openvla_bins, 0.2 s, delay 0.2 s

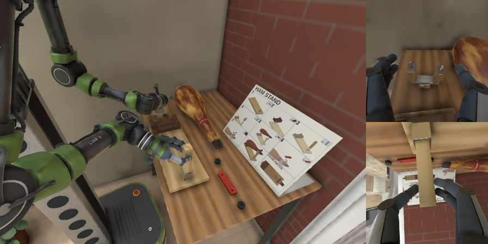R 9 113 638, 75 27 60, -37 -59 72, 29, tips 0 -24 145, 12 22 146, -12 22 146. L -144 -133 1005, -20 -20 96, 98 -13 17, 118, tips 0 68 145, 12 -67 146, -12 -67 146. Base. Camera 646, 0 -79 -61

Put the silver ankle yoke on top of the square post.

121 121 118 128 127 127 95 128 124 128 128 133 128 128 133 128 128 136 137 129 128 128 197 128 130 128 128 123 128 128 123 128 128 128 128
